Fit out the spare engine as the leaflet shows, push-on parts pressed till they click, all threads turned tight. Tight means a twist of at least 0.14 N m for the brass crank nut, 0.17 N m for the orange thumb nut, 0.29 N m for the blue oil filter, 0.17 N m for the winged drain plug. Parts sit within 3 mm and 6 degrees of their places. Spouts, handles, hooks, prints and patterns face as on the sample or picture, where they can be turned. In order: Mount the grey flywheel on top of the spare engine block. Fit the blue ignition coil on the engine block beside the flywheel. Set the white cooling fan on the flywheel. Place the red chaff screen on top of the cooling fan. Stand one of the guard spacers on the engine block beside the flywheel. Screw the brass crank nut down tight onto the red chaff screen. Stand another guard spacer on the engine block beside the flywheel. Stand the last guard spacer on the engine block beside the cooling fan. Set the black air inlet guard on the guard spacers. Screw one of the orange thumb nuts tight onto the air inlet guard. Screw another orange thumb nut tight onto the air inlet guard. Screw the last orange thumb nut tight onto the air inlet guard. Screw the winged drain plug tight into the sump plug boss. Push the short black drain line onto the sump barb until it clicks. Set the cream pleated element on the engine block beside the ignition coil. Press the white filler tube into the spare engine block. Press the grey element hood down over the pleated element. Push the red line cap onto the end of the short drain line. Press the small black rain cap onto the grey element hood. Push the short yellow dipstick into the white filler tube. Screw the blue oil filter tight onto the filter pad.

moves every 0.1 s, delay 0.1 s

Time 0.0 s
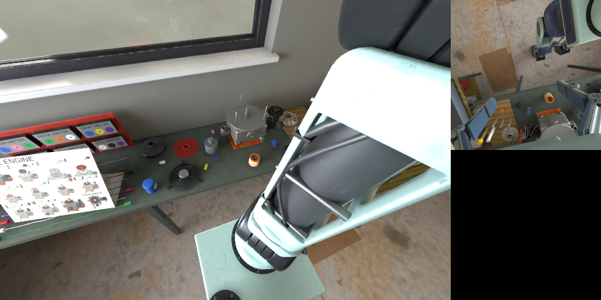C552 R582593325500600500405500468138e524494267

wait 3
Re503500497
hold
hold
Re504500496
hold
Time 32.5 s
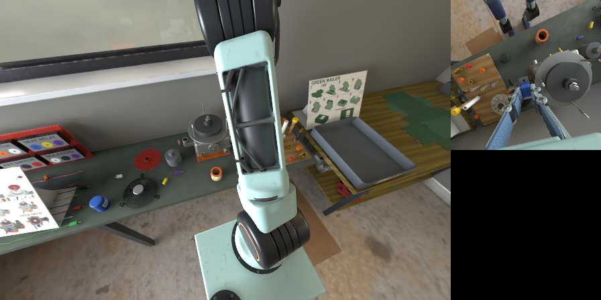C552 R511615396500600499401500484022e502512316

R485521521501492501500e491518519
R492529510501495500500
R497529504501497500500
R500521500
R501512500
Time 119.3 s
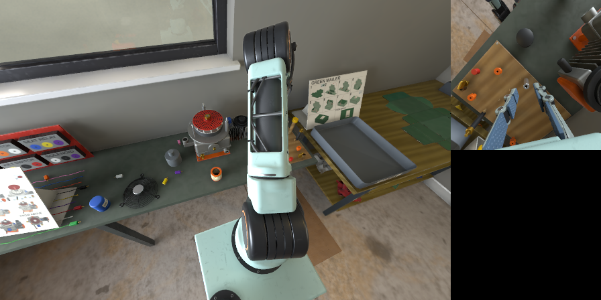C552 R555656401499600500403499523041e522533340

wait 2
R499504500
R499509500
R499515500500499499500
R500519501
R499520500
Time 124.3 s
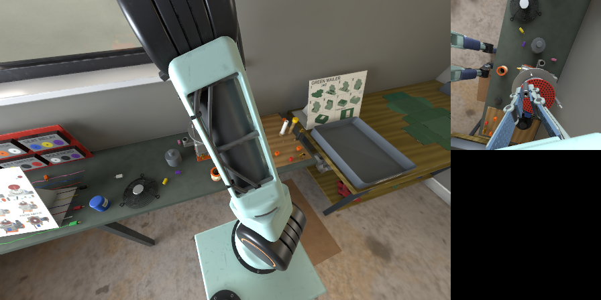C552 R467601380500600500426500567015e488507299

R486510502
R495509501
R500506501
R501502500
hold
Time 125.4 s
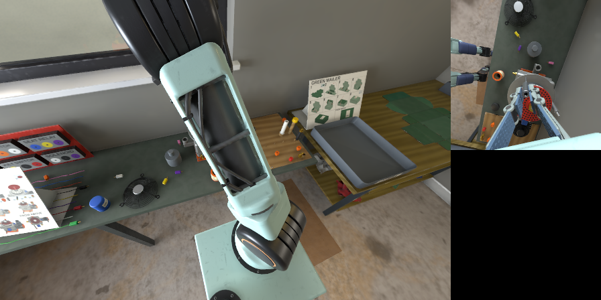C552 R461606381500600500427500568015e484510301

R500505500
R500505501
R500505500
R500504500
hold
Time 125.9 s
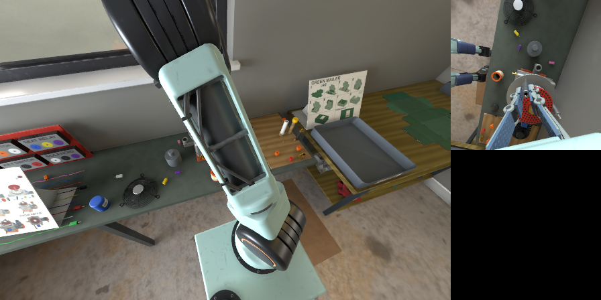C552 R462609381500600500427500568015e484510301

hold
R500506500
R500513500
R500524500
R500533500
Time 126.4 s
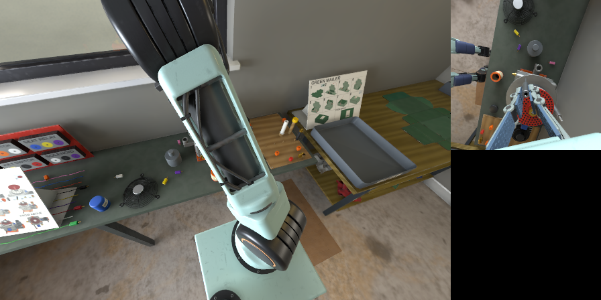C552 R461612381500600500427500568015e483511302

R500535500
R500529500
R500520500
R500513500
hold
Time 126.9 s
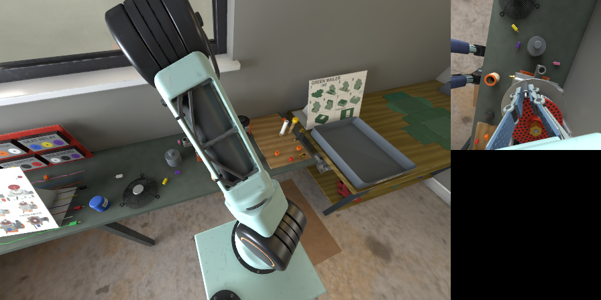C552 R461628381500600499427500568015e479516307

R500501500
hold
hold
R500501500500500499516
hold
hold
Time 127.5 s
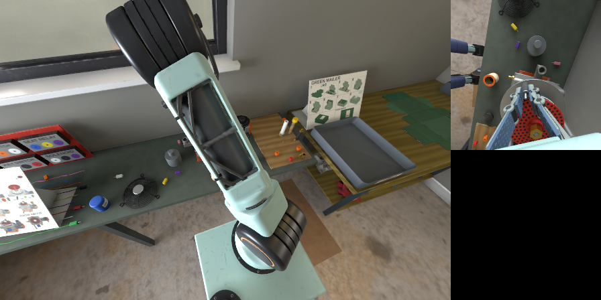C552 R461630381500600500427500568020e479516307

hold
hold
hold
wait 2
R500493500
R500485500
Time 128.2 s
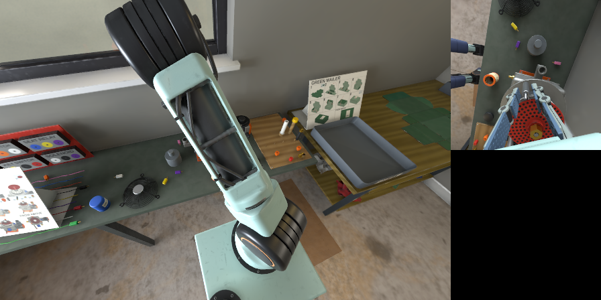C552 R462629381500600500427500568031e479516307

R500472500
R498464498500500500540
R488473489500499500540
R475491480500497500540
R466511473499496500534e487501486
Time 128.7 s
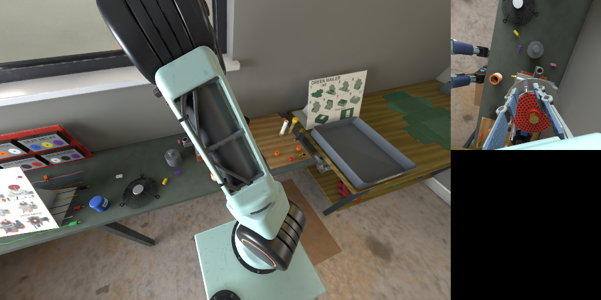C552 R458616378500600500426500567044e482511302

R463522470499497500500
R463527470500497500500
R462528470500497500500
R462528469500497500500
R462528470500497501500
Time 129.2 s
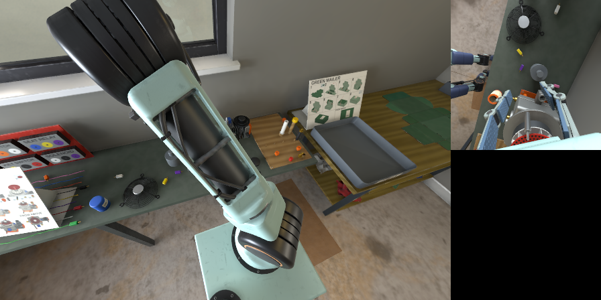C552 R438628362501600500422501563072e474514295

R463527470500497501500
R463527470500497500500
R462527469500497500500
R461527470500497501500
R462527470500497501500
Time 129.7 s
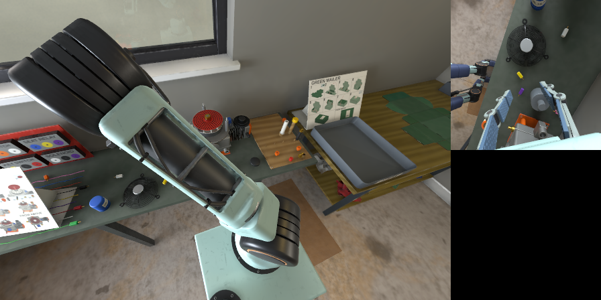C552 R415645344501600500418501558072e460523290

R463527470500497501500
R463527469500497501500
R466526473500497501500
R474526480
R484525488500499501500
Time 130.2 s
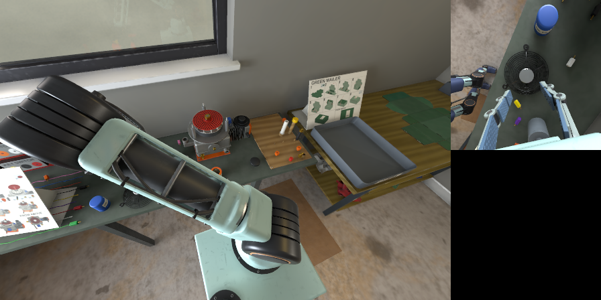C552 R398658330500600500416500554072e451532285

R492520494
R498512498
R500505500
hold
hold
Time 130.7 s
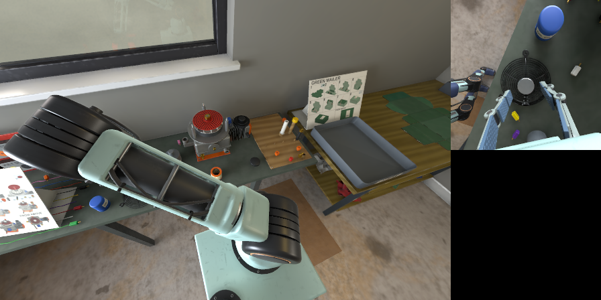C552 R395666327499600500415500553072e446538285

R501505500500499500500
R501510500500499499500
R500516500
R499518500e493513500
R500516500500499500500
R500510500
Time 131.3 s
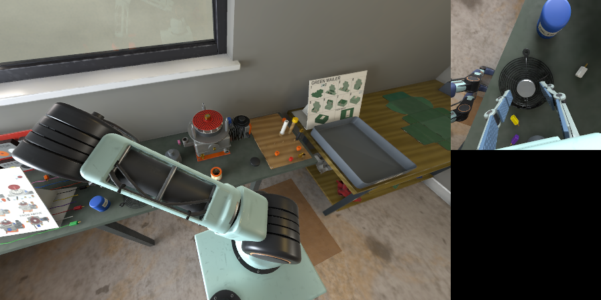C552 R395672328500600500415501552072e444542286

hold
R500501500
hold
hold
R500500500500500500460
R500500500500500500460
